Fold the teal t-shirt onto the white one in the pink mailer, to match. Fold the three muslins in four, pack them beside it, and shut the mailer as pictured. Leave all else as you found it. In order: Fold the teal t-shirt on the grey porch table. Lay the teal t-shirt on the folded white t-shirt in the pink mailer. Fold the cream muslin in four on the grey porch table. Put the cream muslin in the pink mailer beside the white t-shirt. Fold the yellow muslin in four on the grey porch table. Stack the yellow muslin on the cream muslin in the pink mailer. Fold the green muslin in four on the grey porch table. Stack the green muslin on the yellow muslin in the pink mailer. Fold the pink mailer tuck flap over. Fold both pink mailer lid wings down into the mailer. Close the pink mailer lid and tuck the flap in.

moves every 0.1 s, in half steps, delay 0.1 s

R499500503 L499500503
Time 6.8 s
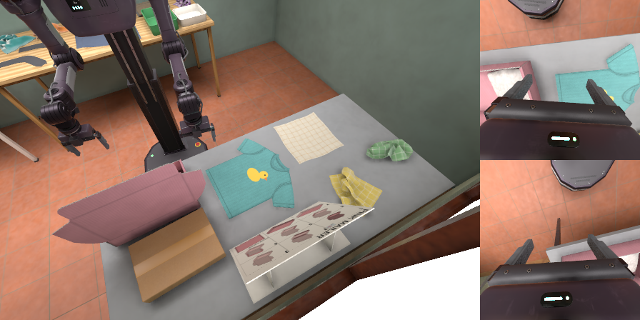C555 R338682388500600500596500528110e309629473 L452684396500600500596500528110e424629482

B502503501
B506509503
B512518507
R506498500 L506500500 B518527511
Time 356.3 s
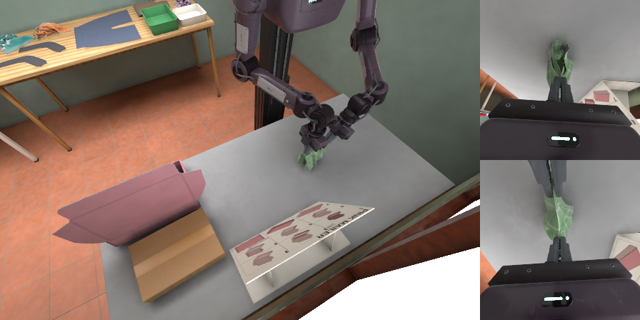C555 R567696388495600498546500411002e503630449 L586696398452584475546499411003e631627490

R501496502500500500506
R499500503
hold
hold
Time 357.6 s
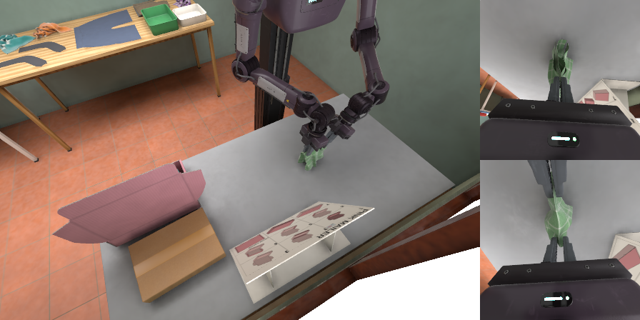C555 R567695388495600498546500411012e503630449 L587695398452584475546499411003e631627490

R499502503500500500505
hold
hold
hold
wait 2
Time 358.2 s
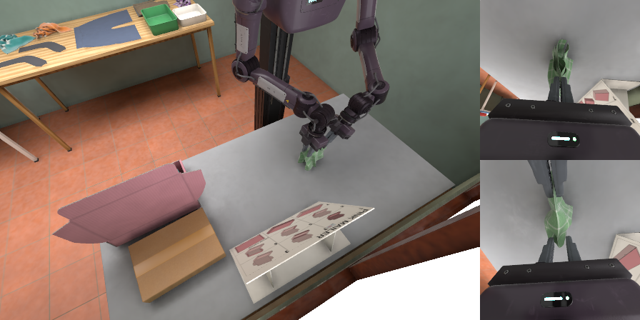C555 R567696388495600498546500411024e503630449 L587695398452584475546499411003e631627490

hold
hold
L499498504
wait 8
R500500500503500490507
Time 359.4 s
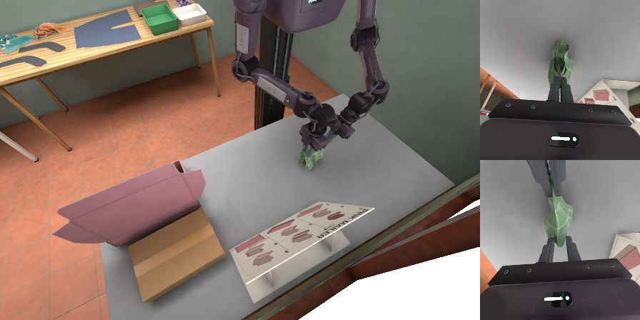C555 R567696388495600498546500411024e503630449 L587695398452584475546499411003e631627490

R498500501506500483514
R499500503511500479500
R499502503511500479500
R499502503505500485500
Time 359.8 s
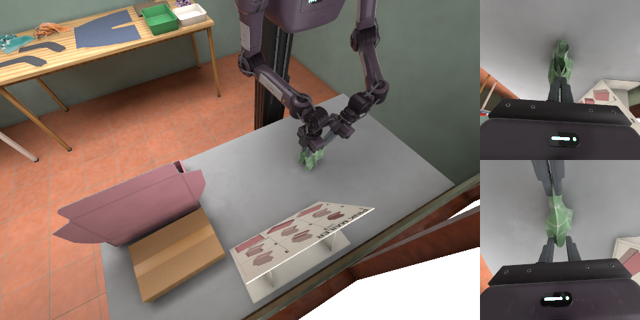C555 R567696388508600505546500411030e509629457 L586695398452584475546499411003e631627490

R498500501502500495500e506500500
Re494504483 L498500501
hold
Re495502485
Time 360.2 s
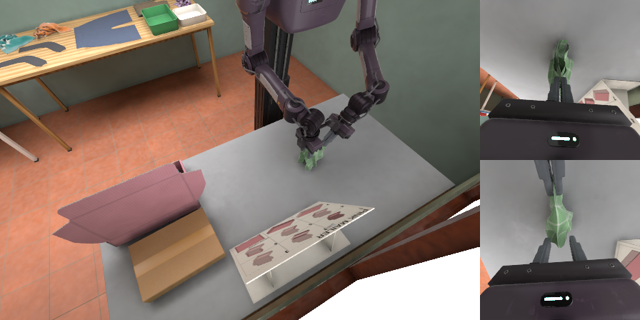C555 R567696388512599507546500411038e513629459 L586695398452584475546499411003e631627490

Re492502477
Re494502477
Re492504471
Re492504471
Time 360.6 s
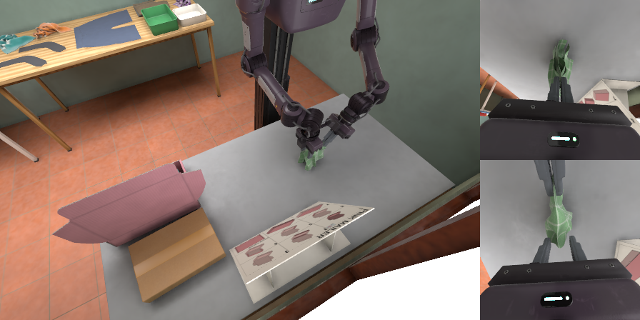C555 R567696388512599506546500411038e511629455 L587695398452584475546499411003e631627490

R499500503500500500506e492504471
R499500503504500492500e505502485
R499502503508500482500
R501506502513500476500
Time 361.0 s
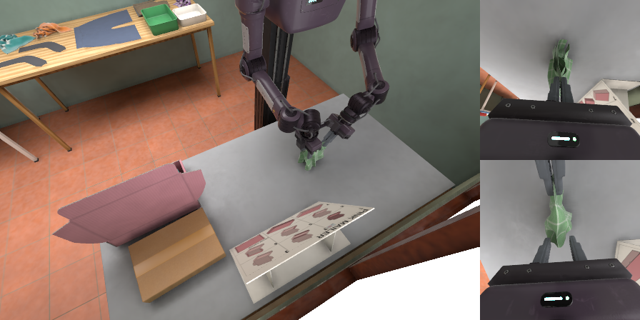C555 R567696388516598508546500411038e510630450 L586695398452584475546499411003e631627490

R501510504513500476500
R501512504511500479500
R501512502508500482500
R501508502506500487500
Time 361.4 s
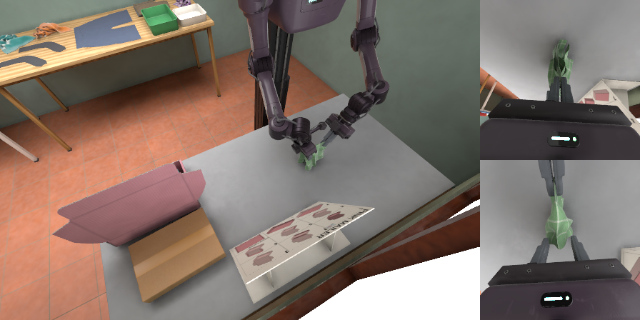C555 R567699388533593517546500411044e519629451 L587695398452584475546499411003e631627490

hold
R501500502
hold
R498500501500500500493
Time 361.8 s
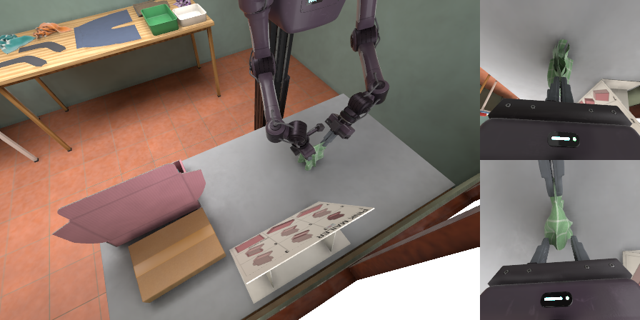C555 R567699388536591519546500411044e521629450 L586695398452584475546499411003e631627490

hold
R499500503
R499500503
hold
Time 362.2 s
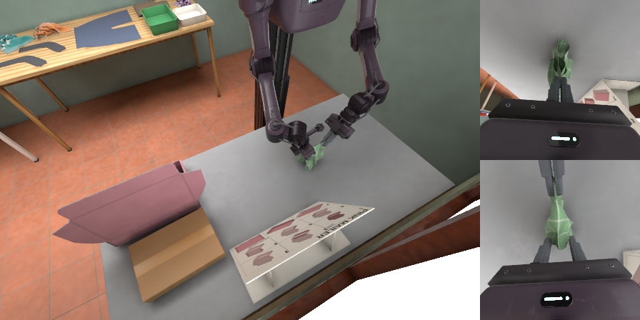C555 R567700388536591519546500411037e521629450 L586695398452584475546499411003e631627490

R500500500500500500493
hold
R499500503
R499500503500500500490
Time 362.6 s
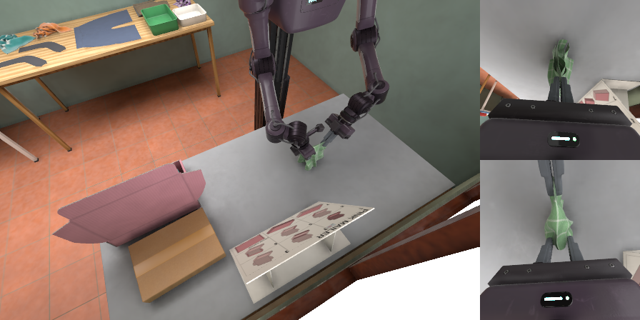C555 R567700388536591519546500411030e520629449 L586695398452584475546499411003e631627490

R499500503500500500490
hold
hold
R500500500500500500494
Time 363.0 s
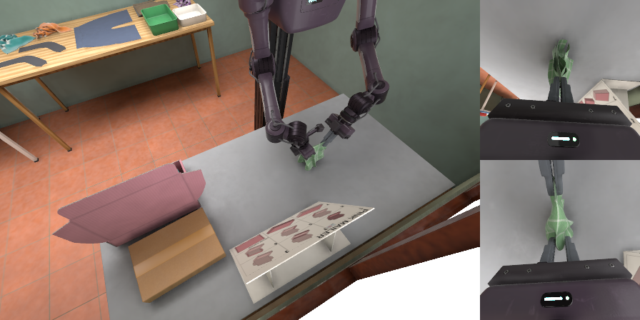C555 R567700388536591519546500411020e520629450 L586695398452584475546499411003e631627490

hold
R499502503
hold
hold
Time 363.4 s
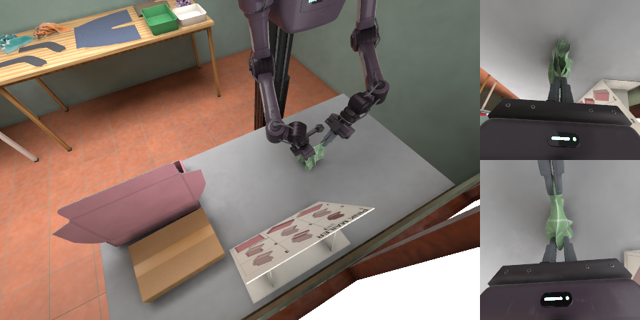C555 R567700388536591519546500411014e520629449 L586695398452584475546499411003e631627490

R501498502498500501495
hold
R499500503500500500500
R498500501500500500493
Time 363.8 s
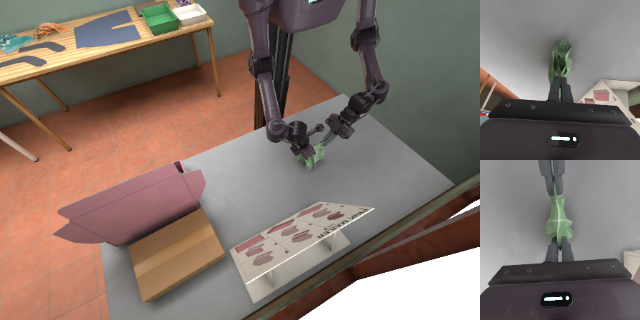C555 R567700388536591519546500411007e520629450 L586695398452584475546499411003e631627490

R500500500
hold
hold
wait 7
R498482501492500501500 L499482503496498495500
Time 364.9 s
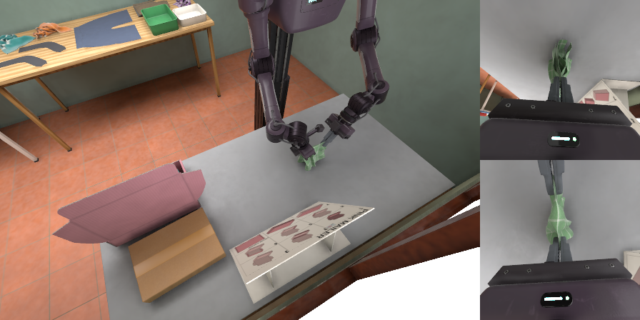C555 R567700388536591519546500411003e520629450 L586695398452584475546499411003e631627490

R498462501484502502500 L499464503491498488500
R499446503478502504500 L499452504489498483500
R498436501476502504500 L499446504488498479500
R497432499472504506500 L501442504485498478500
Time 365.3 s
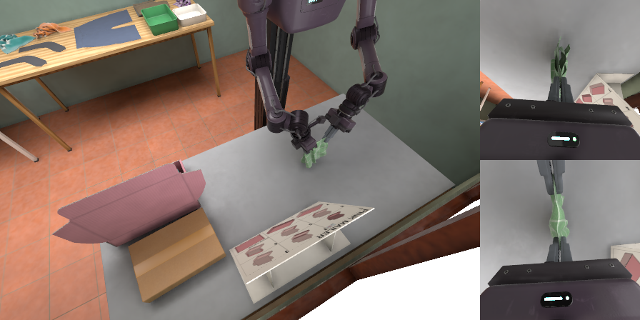C555 R567691388534594506545489412003e517629457 L586687399461587469546489412003e632627494

R497432497472504504500 L501440502485498478500
R497434499474502503500 L501444502487498477500
R497440499475502503500 L501450502488498479500
R497454499480502503500 L503460501490498484500
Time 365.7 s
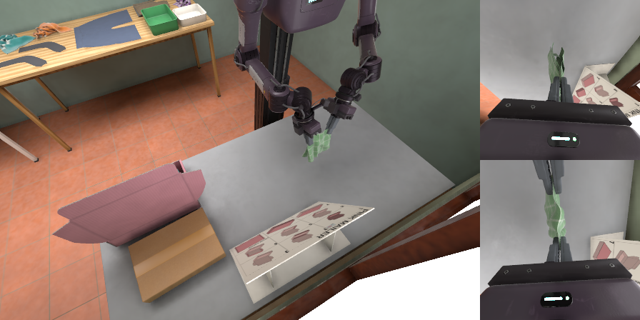C555 R567676388531594486544473414003e504628464 L587674399477588459544472415003e635626499

R496466501486502503500 L501470504492498490500
R496482501492502501500 L501484504495498493500
R497496499
hold
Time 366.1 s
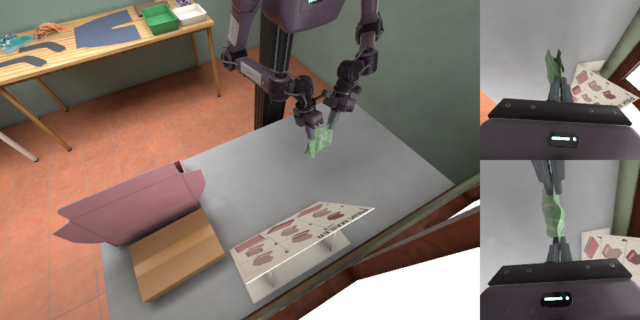C555 R567670388530593477543466417003e491626462 L587669399483587455543465417003e638625500

hold
hold
hold
hold
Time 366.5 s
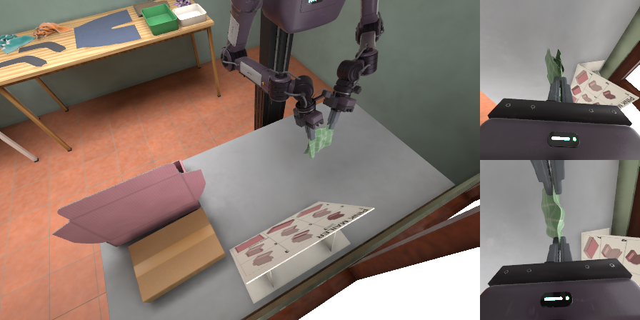C555 R567670388530593477543466417003e491626462 L587669399483587455543465417003e638625500

hold
hold
hold
hold
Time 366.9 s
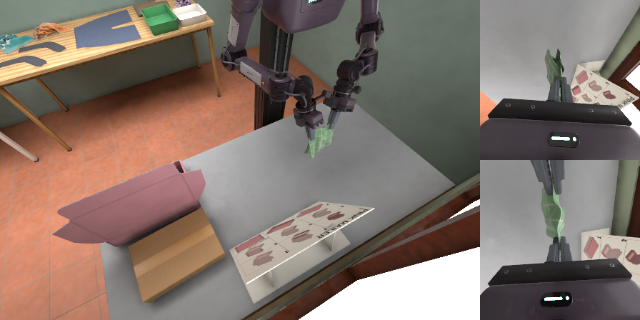C555 R567670388530593477543466417003e491626462 L587669399483587455543465417003e638625500

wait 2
B499496500
B497489500
B495481501
B493473501
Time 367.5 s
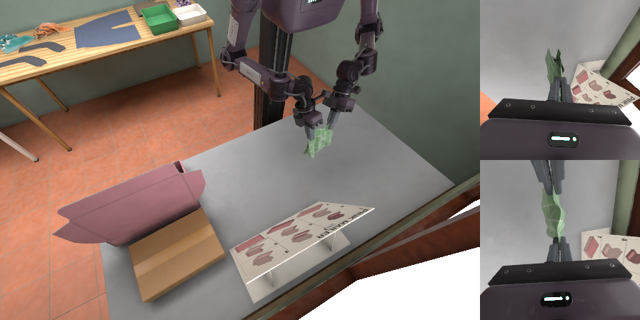C555 R566670388530593477543466417003e489626462 L586669399483587454543465417003e636625499

B491466501
B489460500
L498500501 B487455501
B486450501
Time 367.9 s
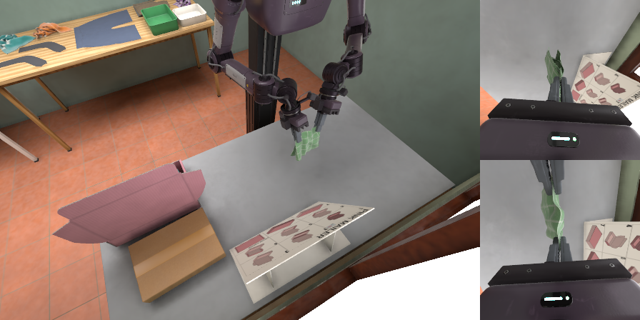C555 R551670385530593477543466417003e474626458 L571669396483587455544465417003e621625497

B485446501
B484442501
B483440502
B483438502
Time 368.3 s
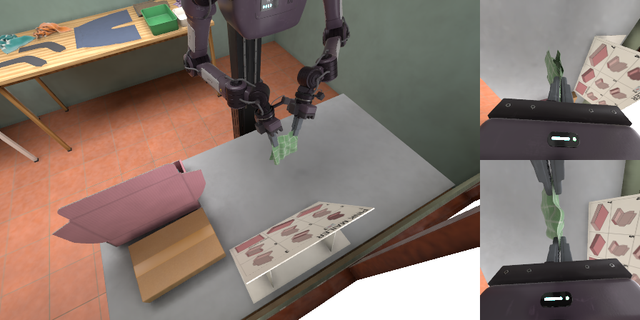C555 R527670380530593478544466417003e450626453 L547669391483587455544465417003e597625492

B483438501
B483438501
B484440502
B485442502
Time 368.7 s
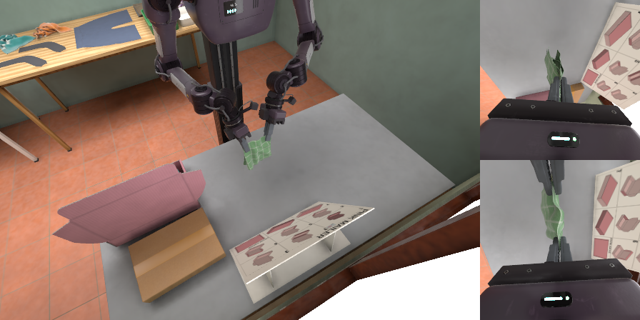C555 R499670374530593478544466417003e422626447 L519669385483587454544465417003e569625487

B485445501
B486450501
B487455501
B489461501
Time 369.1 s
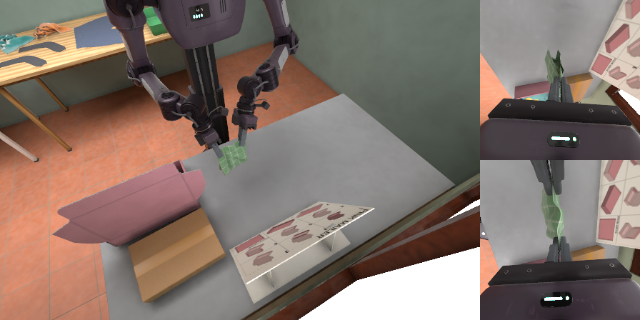C555 R474670368531593478544466417003e398626442 L494669380484588454545465417003e544625482

B491467501
B493474500
B495481500
R500500500 B497489500
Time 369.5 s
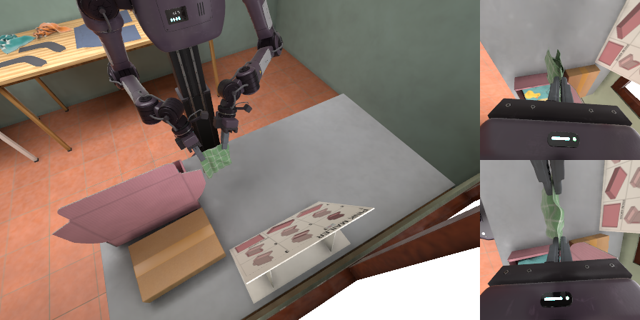C555 R459670365531593478545466417003e382626438 L479669377484588454545465418003e528625478

B499495501
B499495500
B499488500
B498478500
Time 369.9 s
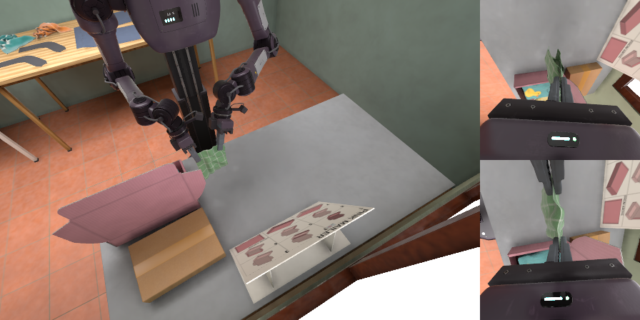C555 R456670365530593478545466417003e379626437 L476669376484587454545465418003e525625478

B497469501
B496461501
B495455501
B494450501
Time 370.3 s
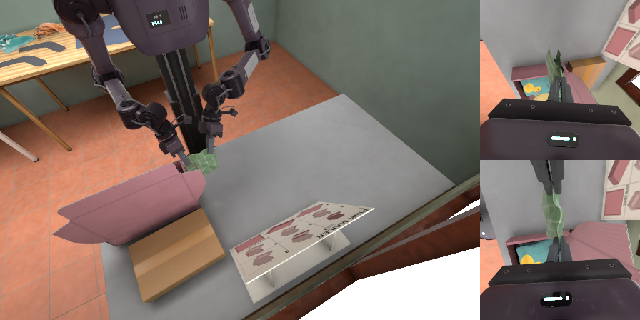C555 R444670360530593478545466417003e367626432 L464669371484587454545465418003e513625473

B494447501
B494443501
B494441501
B494440501
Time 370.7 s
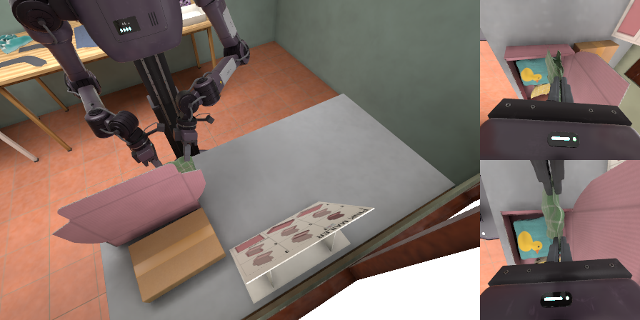C555 R423670351530593478545466418003e345626424 L442669363484587454545465418003e491625464

B494440501
B494441501
B494444501
B494448501
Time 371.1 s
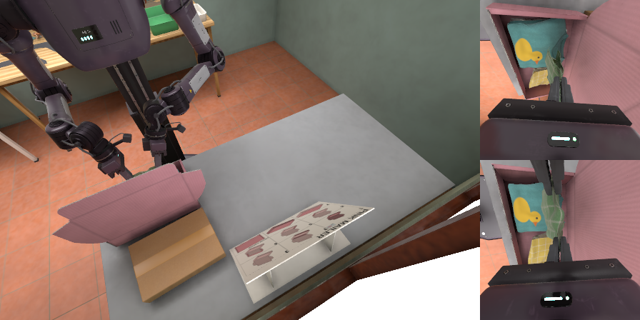C555 R398670341531593478545466418003e320626413 L417669353484588454546465418003e466625455

B495453501
B496459501
B496465501
B497473501
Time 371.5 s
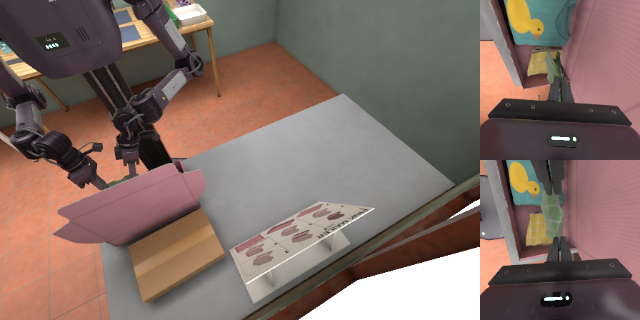C555 R378670333531593478546466418003e300626405 L397669345484588454546465418003e446625447

B498481500
B499490500
hold
hold
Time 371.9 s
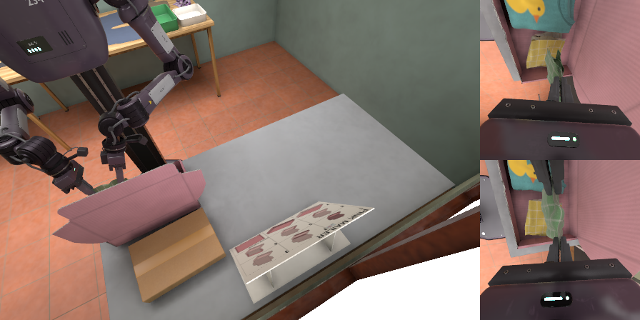C555 R369670329531593478546466418003e292626401 L389669341485588454546465418003e437625443

hold
hold
hold
R498500501500500500500 L498500501500500500500
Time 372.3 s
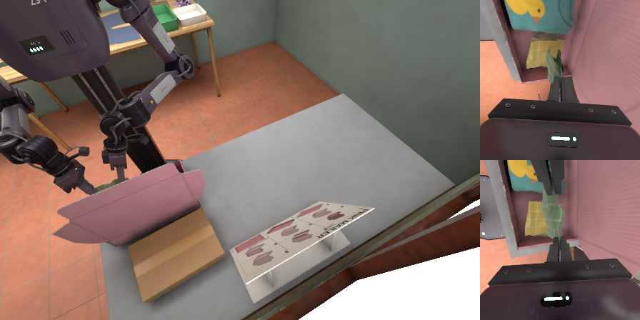C555 R370670330531593478546466418003e292626401 L390669342484587454546465418003e438625444

hold
hold
L499498503
hold
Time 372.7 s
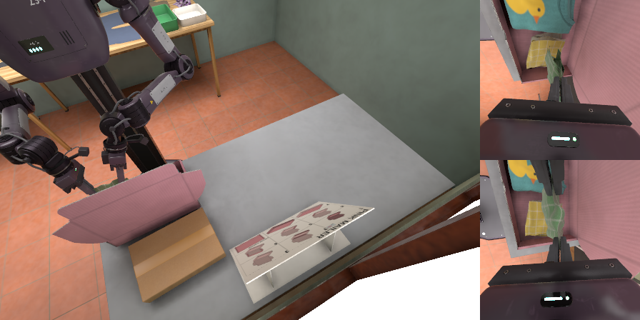C555 R370670330531593479546466418003e292626401 L390669341484587454546466418003e437625444

hold
hold
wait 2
R500504489494502496500 L504504488494502496500
R504510475489502493500 L507512474489502493500
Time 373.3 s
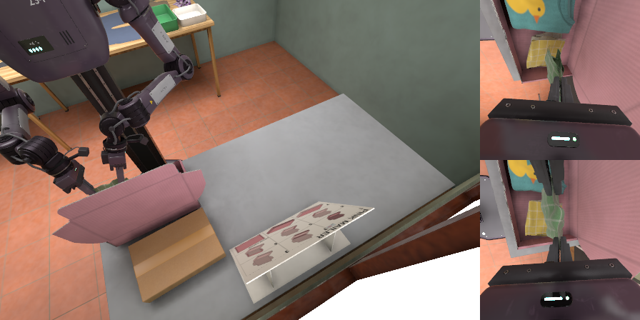C555 R370671329531592478545465418003e292626401 L389669341484587454546465418003e437625444

R505516466486502490500 L510518464486504492500
R508518463483502489500 L513520461484504491500
R509522465484502491500 L516522462484502491500
R512524468484502491500e470486458 L516524469485502493500
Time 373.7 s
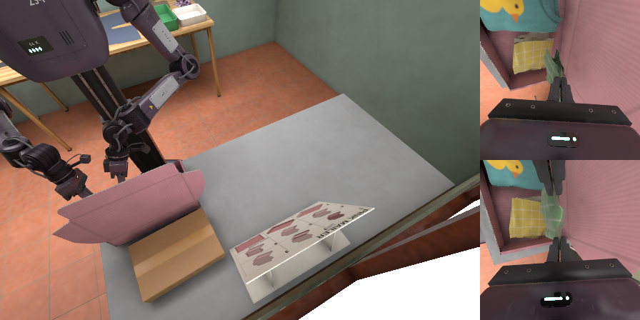C555 R372675322537587468542454422003e280623391 L392673333488583446541454421003e444622439

R512528470486502492500e483490464 L517528470485500493500
R512530470487502494500 L517532470486500492500
R509532473487500494500 L516534475489500493500
R508534480490500495500 L514534480492500495500
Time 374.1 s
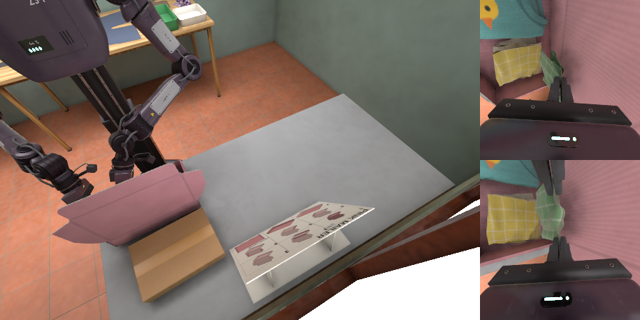C555 R375681315541582460538445426003e277621383 L395680326492578438538445426003e448620435

R502534493 L506534494
R496534506501500502500 L499534509500498500500
R488534519506500504500 L493534522505498502500
R483532530508502505500 L489534529510498503500
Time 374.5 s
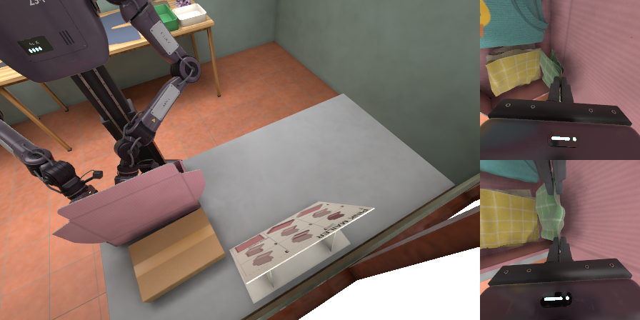C555 R376689314542581459538443427003e278622382 L396688325492577436538443427003e446620433

R483532530510502505500e498500505 L488532532512500504500
R483532530511500507500 L488532532513500506500
R482532528511500507500 L488532530513498506500
R483532530513500506500 L488532530513498506500
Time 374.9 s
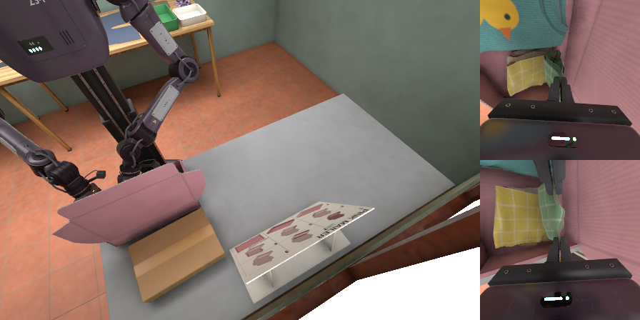C555 R372696320538586465540450423003e278622384 L392695331489581443540451422003e444621435

R484530531514500508500 L488530530513500506500
R484530531514502508500 L488530532513500506500
R482530532513502506500 L487530535512500504500
R480528533511500507500 L485528535512500504500
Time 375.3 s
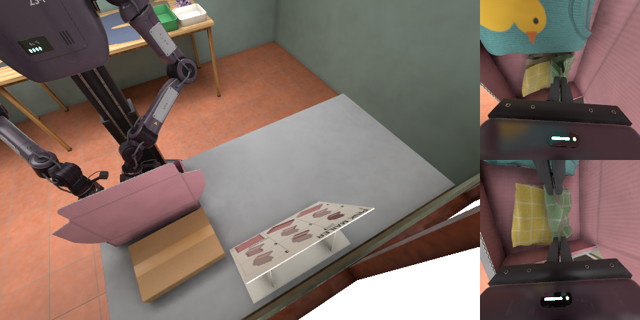C555 R369703326534590473542460418003e279623386 L389702337485586451542460418003e442623436

R480530537511500507500 L484530538513498506500
R478530540513500506500e498500507 L483530540513498506500
R481526535511500507500 L485526535510500505500
R484520527508500505500 L489520528508500504500
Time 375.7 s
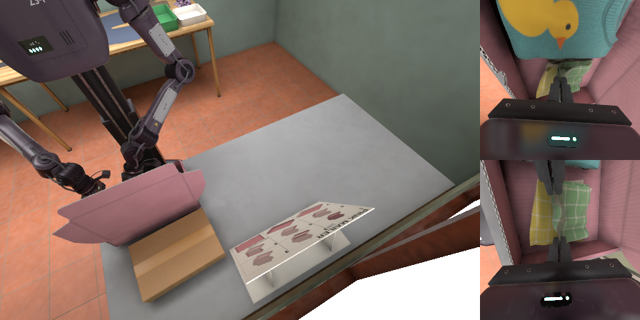C555 R365709334530594481544469416003e279623388 L385708345481589458544469416003e439624438

R491510516 L495510517
L499502509504500499500
L501500504
hold
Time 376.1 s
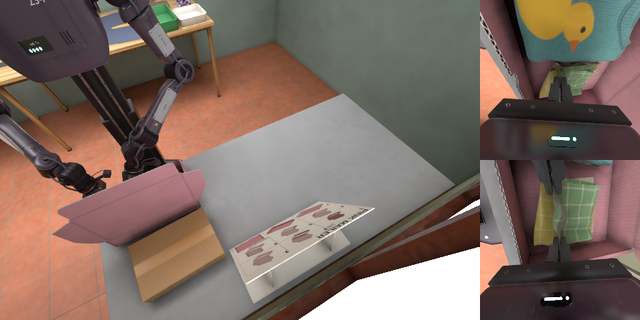C555 R364711336529594484544472415003e279623389 L384710347480590461544472415003e438625439

hold
R496500501501500502510 L503500503500500500510
R497500503501500502505 L503500503500500500505
R499500503500500500507 L503500503500500500507
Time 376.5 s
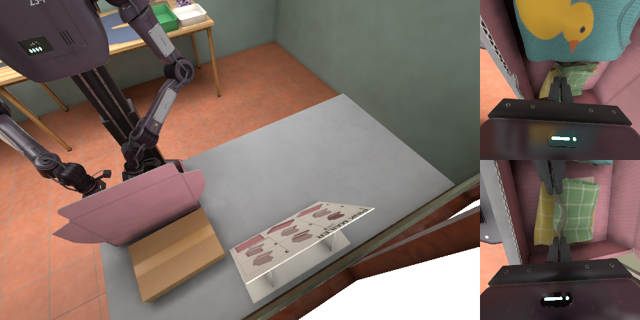C555 R364711336528595484544473415003e279623389 L384710347479590461544472414003e438625439

R499500503 L501500502
hold
hold
L499498503499498498508
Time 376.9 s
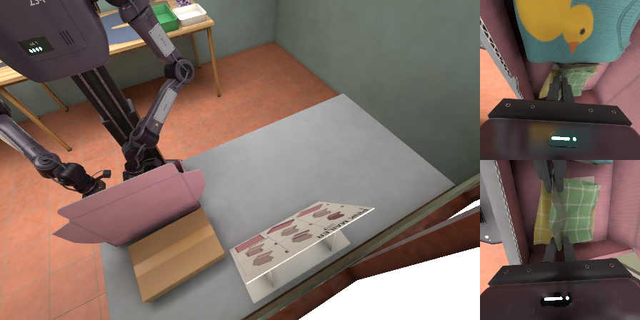C555 R364711336528595484544472415013e279623389 L385710348480590461544473414009e438624439

R499498503
R499498504500500500504 L499500503500500500500
hold
R499500503500500500505 L498498501500500500505
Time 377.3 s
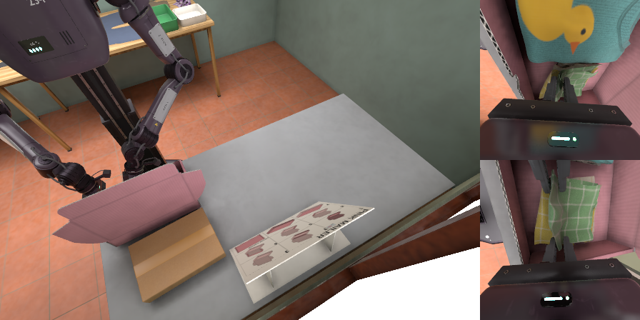C555 R364711337528595484544473415013e279623389 L384710348480590461544472415013e438625439

L499498503
R499500503 L497498503
R496498508 L496498508
R494496513 L494496513501500502500
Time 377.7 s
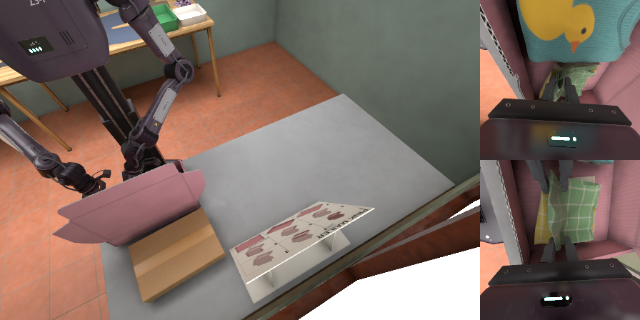C555 R363711337528595484544473415018e279623390 L384710348481590461544472415018e438625439

R492492518501500502500 L492494518503500501500
R490490521503500503503 L490492521503500501500
R492488518 L492488520503500501500
R492486514503500501500 L495484515503500501500
